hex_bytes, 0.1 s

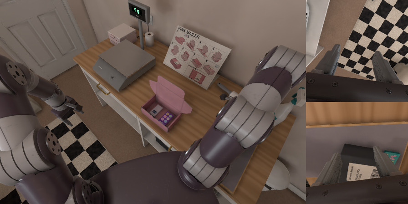R 397 719 354, 2 100 -5, 55 3 83, 67. L -403 655 348, 0 100 2, -46 1 -89, 68. Base. Camera 1677, -1 83 55, 100 2 0

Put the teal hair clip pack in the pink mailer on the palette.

7A98D88098117698B048480080080080080080045C800800800
